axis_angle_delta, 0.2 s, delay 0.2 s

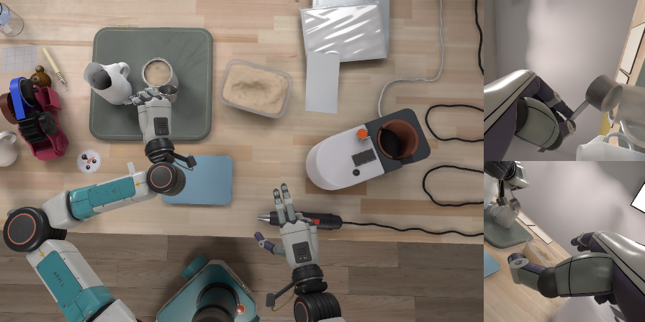R 448 169 1085, 26 42 -87, 46 74 50, 85, tips 82 26 99, 24 124 108, 4 129 114, -8 29 64, -16 31 56. L 406 604 1089, 0 83 -55, -76 -36 -54, 0, tips 15 -41 122, 22 -55 121, 4 -51 122, -11 -46 117, -28 -50 106. Camera 407 262 1957, 7 8 -99, 73 -69 0

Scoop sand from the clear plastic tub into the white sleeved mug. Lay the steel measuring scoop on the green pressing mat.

right position: 0.0 0.0 0.1; rotation: 0.30 -0.18 -0.94 0.1; gripper: 8.5; thumb: 0.0 0.1 0.0; index: 0.0 0.0 0.0; middle: 0.0 0.0 0.0; ring: -0.1 0.0 -0.1; little: 0.1 0.0 0.1
left position: 0.0 -1.1 -4.8; rotation: -0.38 -0.92 0.03 17.1; thumb: 0.0 -2.8 -1.6; index: -0.2 2.0 -0.9; middle: 0.1 0.6 -0.3; ring: 0.0 0.4 -0.2; little: 0.0 0.0 0.0
